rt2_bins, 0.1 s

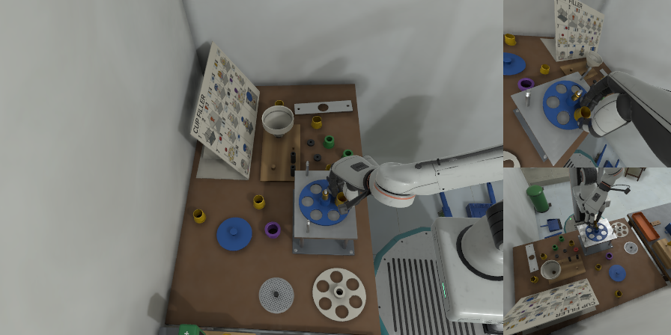R 476 -97 171, 1 2 -100, 44 -90 -1, 26, tips 21 43 177, 34 90 178, 9 91 178, -14 61 79, -31 59 72. Base. Camera 596 445 1173, 13 -53 -84, -99 -8 -10

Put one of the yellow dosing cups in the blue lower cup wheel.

0 128 128 128 128 128 128 199 128 128 128 128 129 128 128 129 128 128 128 128 128 128 128 128 128 128
